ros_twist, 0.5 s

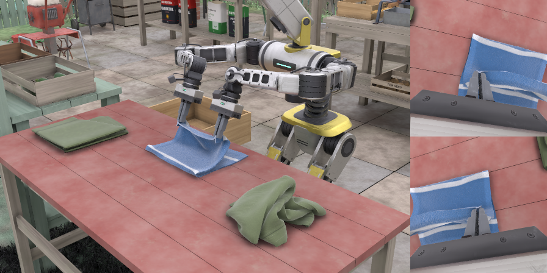R 485 -161 907, 41 3 -91, 5 -100 -1, 4. L 476 46 907, 42 2 -91, 5 -100 0, 4. Base. Camera 1484 1305 1609, -55 -73 -40, -79 61 -3

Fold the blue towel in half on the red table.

right_twist: {linear: {x: -0.071, y: -0.005, z: -0.065}, angular: {x: 0.01, y: -0.18, z: -0.01}}
right_gripper: {position: 0.000}
left_twist: {linear: {x: -0.069, y: -0.005, z: -0.064}, angular: {x: 0.01, y: -0.18, z: 0.00}}
left_gripper: {position: 0.004}
cmd_vel: {linear: {x: 0.000, y: 0.000}, angular: {z: 0.000}}
